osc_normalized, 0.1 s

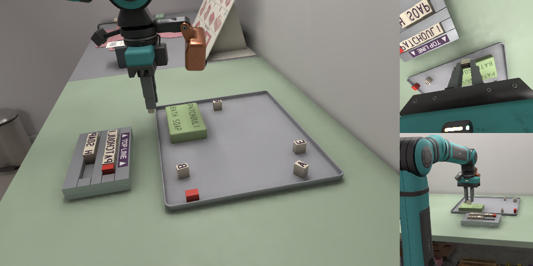R 604 99 85, 0 0 -100, -9 100 0, 19. Camera 769 -464 349, -10 85 -52, 99 7 -8

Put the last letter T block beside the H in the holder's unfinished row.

[-0.062, -0.094, 0.000, -0.001, -0.001, -0.228, 1.00]
